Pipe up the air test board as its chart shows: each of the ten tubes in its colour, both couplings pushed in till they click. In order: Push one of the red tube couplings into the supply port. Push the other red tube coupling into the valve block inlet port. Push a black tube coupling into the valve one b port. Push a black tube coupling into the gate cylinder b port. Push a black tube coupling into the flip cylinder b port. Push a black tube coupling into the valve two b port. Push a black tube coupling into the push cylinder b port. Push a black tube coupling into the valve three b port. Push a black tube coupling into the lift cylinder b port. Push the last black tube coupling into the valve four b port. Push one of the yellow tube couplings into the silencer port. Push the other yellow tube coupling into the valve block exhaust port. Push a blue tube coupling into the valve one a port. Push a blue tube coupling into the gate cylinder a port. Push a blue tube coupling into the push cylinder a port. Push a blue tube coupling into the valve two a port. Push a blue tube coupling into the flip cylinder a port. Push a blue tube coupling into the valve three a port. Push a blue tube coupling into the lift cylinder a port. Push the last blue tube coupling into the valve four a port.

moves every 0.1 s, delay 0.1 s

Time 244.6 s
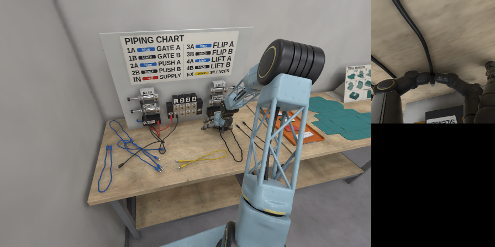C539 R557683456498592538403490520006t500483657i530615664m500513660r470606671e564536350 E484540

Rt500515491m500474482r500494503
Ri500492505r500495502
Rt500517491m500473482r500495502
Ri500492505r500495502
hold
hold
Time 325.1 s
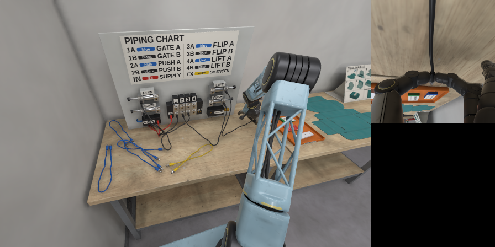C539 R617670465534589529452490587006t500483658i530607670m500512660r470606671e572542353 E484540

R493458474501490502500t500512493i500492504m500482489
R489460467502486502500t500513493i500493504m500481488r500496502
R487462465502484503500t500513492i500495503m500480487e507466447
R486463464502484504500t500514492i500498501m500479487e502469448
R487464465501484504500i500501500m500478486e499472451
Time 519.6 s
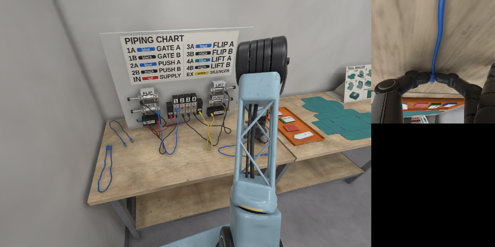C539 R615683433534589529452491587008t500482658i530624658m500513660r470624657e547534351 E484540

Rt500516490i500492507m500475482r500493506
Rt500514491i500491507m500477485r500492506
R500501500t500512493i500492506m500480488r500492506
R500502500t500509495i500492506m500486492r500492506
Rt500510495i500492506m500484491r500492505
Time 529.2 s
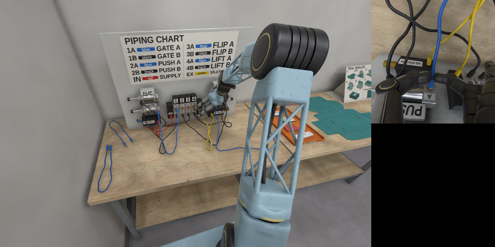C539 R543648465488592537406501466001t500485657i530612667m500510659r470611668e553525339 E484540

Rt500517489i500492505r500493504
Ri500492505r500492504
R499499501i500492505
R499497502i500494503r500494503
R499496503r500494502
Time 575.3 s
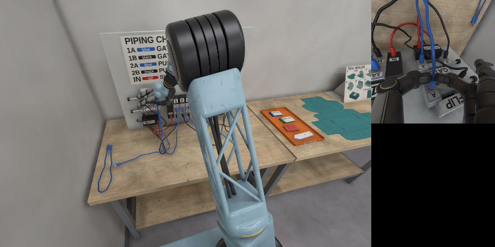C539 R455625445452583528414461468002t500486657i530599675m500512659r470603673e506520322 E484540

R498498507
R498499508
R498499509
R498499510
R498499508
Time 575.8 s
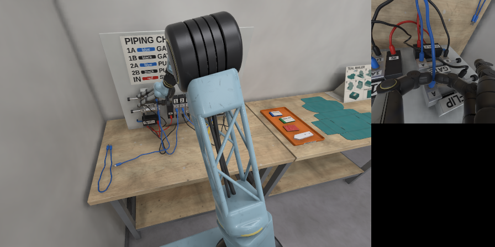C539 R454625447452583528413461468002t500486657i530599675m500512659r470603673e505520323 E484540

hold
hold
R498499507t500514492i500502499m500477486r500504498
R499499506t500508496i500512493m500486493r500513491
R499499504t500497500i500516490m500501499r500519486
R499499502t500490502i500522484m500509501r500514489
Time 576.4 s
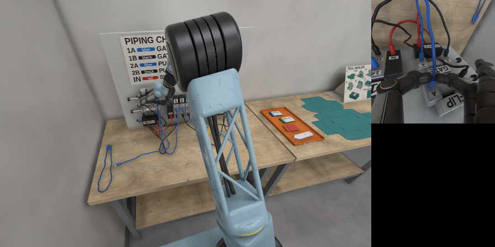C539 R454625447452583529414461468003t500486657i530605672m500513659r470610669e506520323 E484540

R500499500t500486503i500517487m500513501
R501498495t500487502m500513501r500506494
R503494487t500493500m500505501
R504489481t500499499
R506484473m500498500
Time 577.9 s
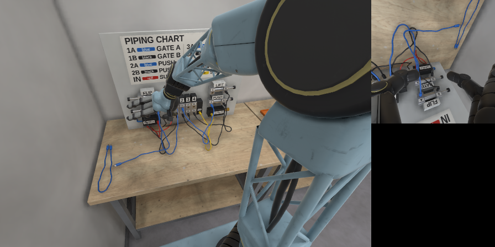C539 R461613394459586529411468469059t500458666i530625657m500541669r470624657e535503278 E484540

R475495470497503486500
R473495474496503485500
R471494474496503485500t500499500
R471494473497504485500
R477495478498503488500
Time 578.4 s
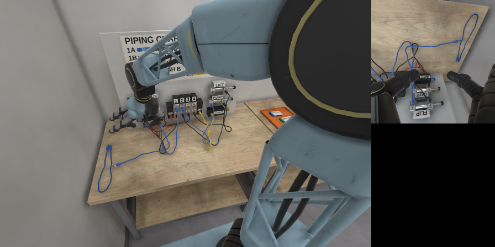C539 R448610377484595526404490475059t500458667i530625657m500541669r470624657e530503278 E484540

R485497485498502492500
R493499492498501496500
hold
hold
hold
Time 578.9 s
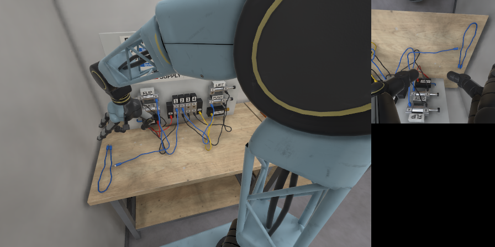C539 R443609371494597524403500478060t500457667i530625657m500541669r470624656e526504280 E484540

R500500501495500499500t500501498m500499498
R499500502490499497500t500505493m500495493
R496503504485497496500t500508491m500492491
R492507504480494495500t500510493m500490493e462510528
R485515506480488495500t500508496m500490497
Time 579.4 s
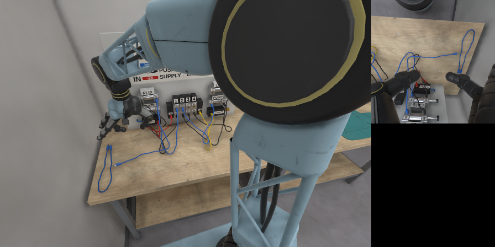C539 R442610372498600507403500475048t500463660i530625657m500534662r470624656e516506288 E484540

R477523507483482495500m500494499
R472529508490477496500t500504500m500495500
R467534508495472499500t500503501m500496500
R464536507498470501500t500504501
R465537508499470501500t500504500m500498499r500500501
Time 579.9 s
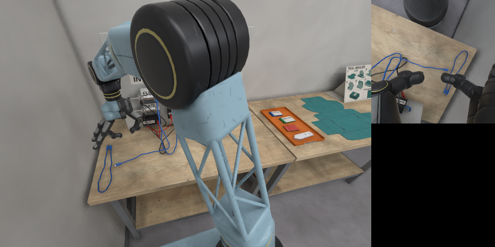C539 R428624375508599487422498437031t500471657i530625657m500525660r470624656e494517305 E484540

R465536508500470502500t500507498i500497502m500493496r500498502
R464536507501470504500t500501500i500499500m500499500r500500501
R463534505503471509500t500501499i500499500m500496499r500498502
R463532504504474513500t500499501i500503498m500503502r500501499
R467532503504479516500e498505509
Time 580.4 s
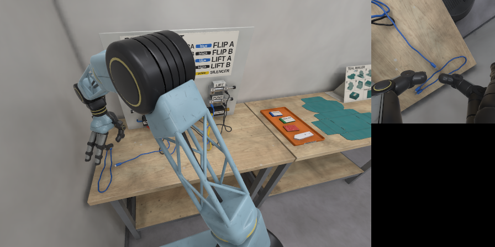C539 R408644379506600493468495405022t500475657i530623658m500521659r470624658e483526316 E484540

R472533502504484518500
R480532501503489515500
R489528501501493510500
R494521500501497506500
R498514500
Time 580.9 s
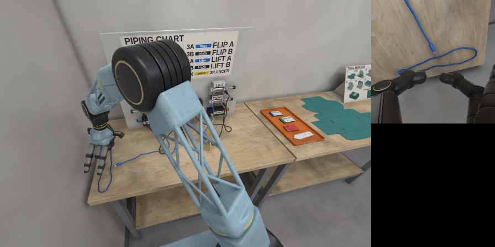C539 R395661379485599496493495400025t500475658i530625657m500523660r470624657e483530322 E484540

R501506500
hold
R501500500
hold
R501500500t500498500m500501500
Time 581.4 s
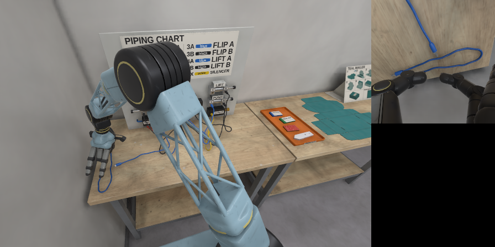C539 R395664380483598497493495400025t500475658i530625657m500523660r470624657e482530323 E484540

R505504500499500501500t500497500m500503500
R509509499499500503500
R515515499498501505500
R520519497498501506500
R518517498498501505500
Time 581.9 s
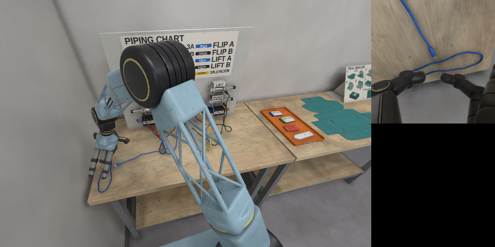C539 R400669379478597495492493401030t500472658i530625657m500526660r470625657e488530327 E484540

R512512498499501504500
R506506499
hold
hold
hold
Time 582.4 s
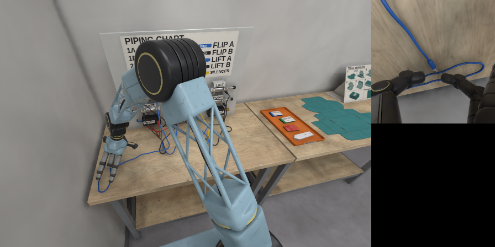C539 R404673379473596494491492401030t500472658i530625657m500526660r470625657e491529329 E484540

R500506500499500503500
R500513500500499506500e507504512
R502518500500499508500e511506517
R501518499500499508500
R501514500500500505500
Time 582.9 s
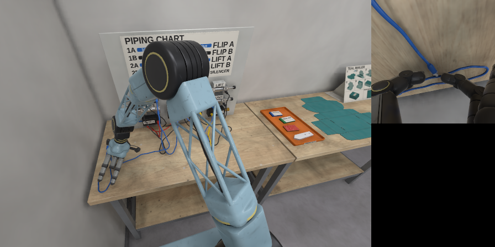C539 R404680379464593494493491401030t500472658i530625657m500526660r470625657e494532336 E484540

R500508501
R500505499500500501500
R500504499
R501503500
hold
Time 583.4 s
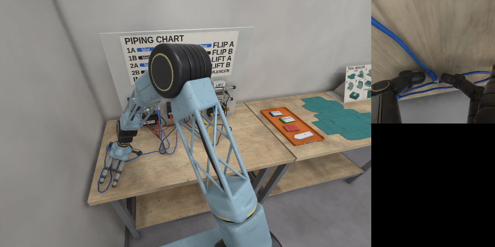C539 R404683379462592494493491401030t500472657i530625657m500526660r470625657e495534339 E484540

hold
Rt500503500m500498500
Rt500506500m500495500
R500501500
Rm500495500
Rm500495500
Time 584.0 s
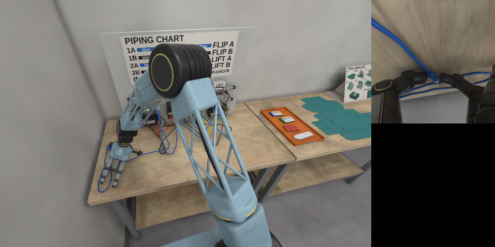C539 R404683379462592494493491401021t500477657i530625657m500521660r470625657e495534339 E484540

Rt500502501m500495500
Rt500502501m500495500
Rt500503500m500495500
Rt500504500m500495500
Rt500499500m500499500
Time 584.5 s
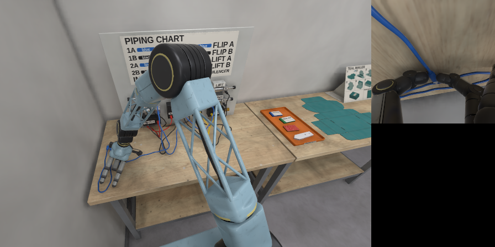C539 R404683379462592494493491401012t500480658i530625657m500515660r470625657e495534339 E484540

R500502500t500505497i500497502m500491494r500497503
Rt500511493i500494505m500481487r500493506
R500502500t500515491i500493506m500475483r500493506
R500502500i500492506m500478485r500492506
Rt500516492i500492506m500476485r500492506
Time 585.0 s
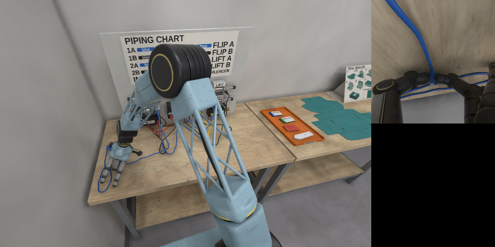C539 R404683379462592494493491401007t500482656i530618662m500512658r470618663e495534339 E484540

Ri500492506r500492506
Ri500492506m500475484r500492505
Rr500492505
Ri500492505r500492505
Rt500516491i500492505m500474482r500492505
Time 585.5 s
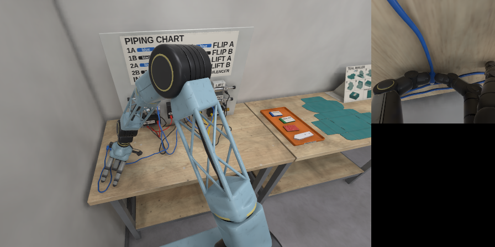C539 R404683379462592493493490401006t500482657i530615665m500512660r470606671e495534339 E484540

R500501500i500492505r500492504
R500499500
R500492500i500492505
R500484501i500492505r500496501
R501473501501501500500t500514492i500492505m500476484r500496502
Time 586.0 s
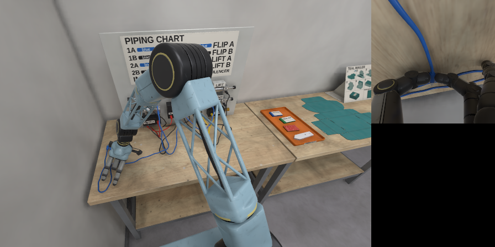C539 R404680379462592493493490401006t500483657i530607670m500513660r470597675e496532337 E484540

R503465501500502500500t500511494i500492505m500481488r500495502
R509458501499505500500t500508496i500492504m500486491r500494503e513479475
R515455503497508500500t500506497i500491504m500488493r500497501e517477472
R520453504496512501500t500507497i500494503m500486492r500501500e520477472
R525454506495515501500t500509495i500496502m500484490
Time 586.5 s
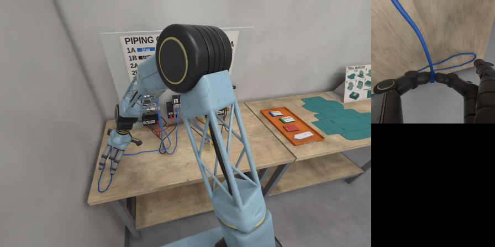C539 R410657380461592495481487403006t500482657i530595676m500512660r470591678e505521324 E484540

R527454506494517501500t500511494m500481488r500503499
R528455506494517501500t500513493m500479486
R529456506494517501500t500514492i500500499m500477484
R530456506494517501500t500516491m500474482
R532461508495516502500
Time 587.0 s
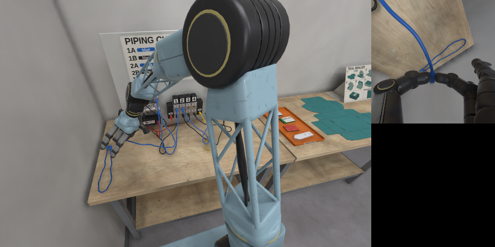C539 R426633383457590499451476416006t500482657i530593676m500512660r470594677e518511307 E484540

R535468510495515502500t500517490i500501500m500473481
R540477512495514502500
R545485514496512502500
R549491515497511502500t500515491m500474482
R551495517497511502500t500512493i500497501m500479486r500497501
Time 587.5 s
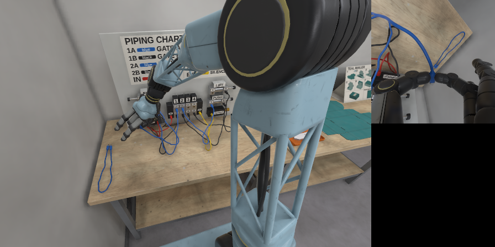C539 R449621390453588504433468433006t500483657i530595676m500512660r470594677e528506297 E484540

R551497517497510502500t500509496i500495502m500484491r500496501
R551497518498510502500t500508497i500497501m500486492r500498501
R551497517498510502500i500500501r500501500
R551496516497511502500i500502499r500503499
R551496517497511502500
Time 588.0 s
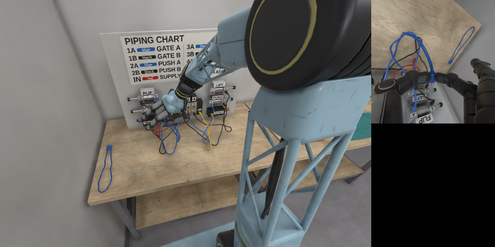C539 R477619400450586509423461449006t500483658i530592677m500513661r470592677e534505294 E484540

R551496517498510502500
R551496517498510502500
R550497518498511502500
R546499521499510502500
R539502523499508502500i500501500r500501499
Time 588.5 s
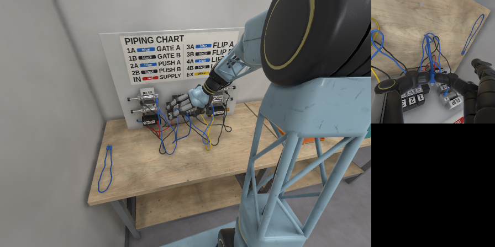C539 R504617410448584516417456466006t500483658i530593677m500512661r470594677e538506296 E484540

R526507529499506502500
R514513535499504501500e498510534
R504523537500503500500t500508495m500484490
R496531535t500510494i500501500m500482488
R494537531t500512493m500479486
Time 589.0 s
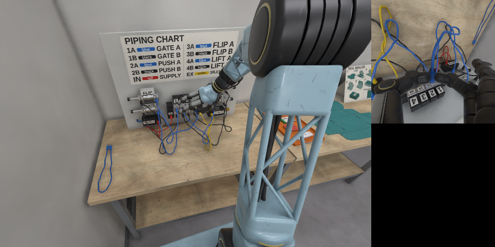C539 R511626428448583518416453473006t500483658i530594676m500512661r470594676e538512315 E484540

R494539528t500513492m500477484
R494537527t500515491m500475482
R494531527t500517490i500499500m500472480
R493523528
R492516527t500517489
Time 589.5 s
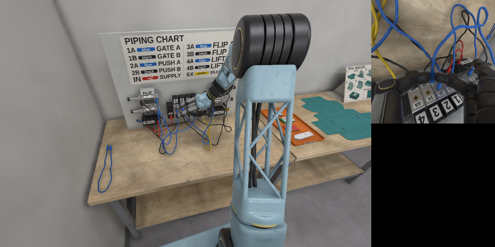C539 R508644444448583519416454473006t500483658i530594677m500512661r470594676e538522335 E484540

R493510523
R496506518
R498502512t500516490m500473481r500499501
R498501506t500514491i500499500m500476483
R499500502t500511494i500496501m500480488r500496502
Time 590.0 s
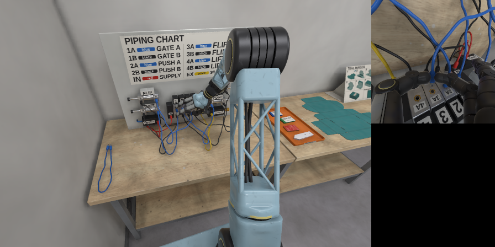C539 R505647453448583519416454473006t500483658i530594677m500512661r470594676e537527342 E484540

Rt500508496i500497501m500485491
Ri500500501r500499500
Ri500502500r500501499
hold
R499498502499500500500
R498495505498501500500i500501499r500502500
R498495506498502500500
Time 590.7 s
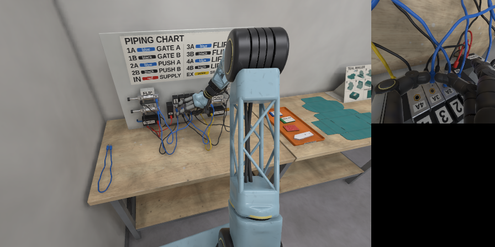C539 R505647453448583519416453473006t500483658i530593677m500512661r470593677e537527343 E484540

R499495506499502500500
R498497505
R498500504
hold
R500500501
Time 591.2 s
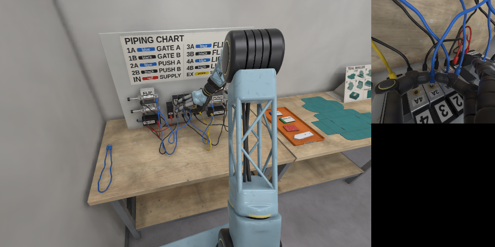C539 R504646456449584518415453476006t500483658i530594676m500512661r470594677e536528344 E484540

hold
hold
R498500502
R497501503
R497502503
R499501503
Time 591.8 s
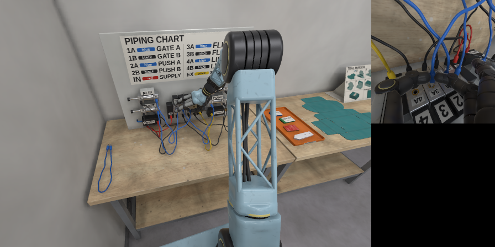C539 R503646457448584518415453476006t500483658i530594676m500512661r470594677e536529345 E484540

R500499504501498500500
R501498505502496500500
R500498506t500510494i500501500m500483489r500500499e498504505
R499499506t500512493m500480487
Rt500514492m500478485
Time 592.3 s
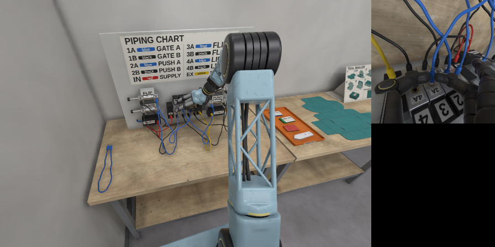C539 R503646459448583518416453472006t500483659i530595676m500512661r470594677e535530347 E484540

Rt500516490m500475483
Rt500517489m500473481
Rt500518489m500472480
Rt500518488
hold
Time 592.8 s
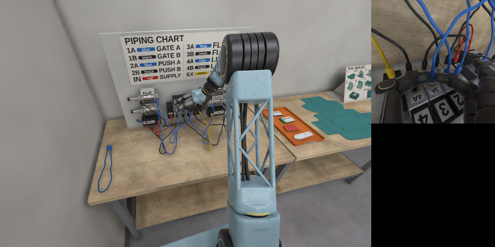C539 R503646459448583518416453472006t500483659i530595676m500512660r470594676e535530347 E484540

hold
R500500503498499500500t500514492m500478486
R501500502497498499500t500505497m500492496
R500501499501499500500t500499500m500499500
R499503495504500501500m500499500
R499505491505500502500m500501500
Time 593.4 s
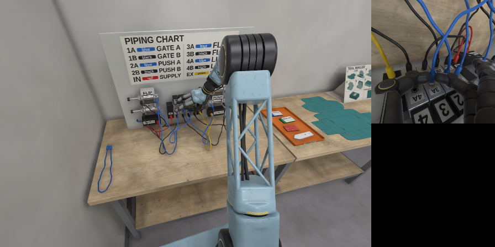C539 R503646459448583517416453471007t500482659i530595676m500513661r470594676e536530346 E484540

R499506490505500502500t500499500
R500504493504501501500t500498500i500502499m500503500r500502499
Rt500495500m500505500
Rt500496500i500504498r500503499
Rt500504499i500529481m500497499r500529481
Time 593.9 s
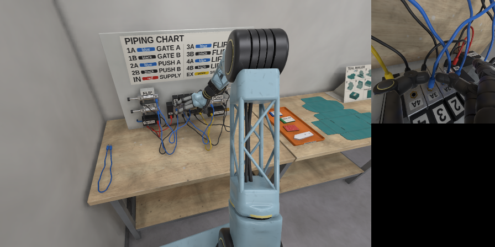C539 R503647456446581523417454469014t500479659i530596676m500516661r470596675e538527344 E484540

Rt500507499m500494499r500529482
hold
Rt500505500m500495500
Rt500502499i500501499m500496498r500501499
Rt500508495i500497502m500486492r500496504
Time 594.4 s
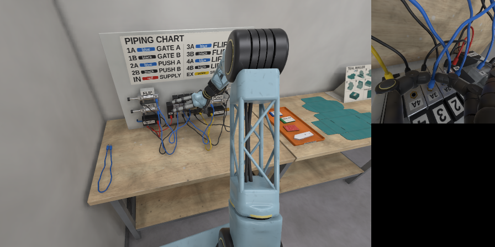C539 R503647456446581523417454469006t500484659i530624657m500513661r470625657e538527344 E484540

Rt500514491i500493506m500478485r500493506
Rt500515490i500493506m500475483r500493506
Rt500515491i500492506r500492506
Rt500515491i500492506m500476484r500492506
Rt500516491i500492506m500475484r500492506
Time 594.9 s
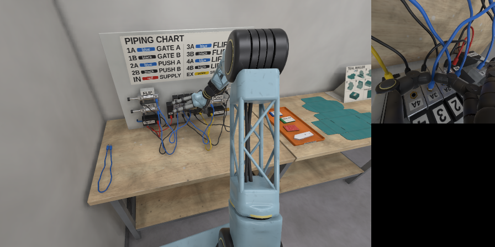C539 R503647456446581523417454469002t500485657i530615665m500511659r470616664e538527344 E484540

Rt500516490i500492505m500475483r500492505
Ri500492505m500474483r500492505
Rt500516490i500495503r500494504
Ri500494503r500493504
hold
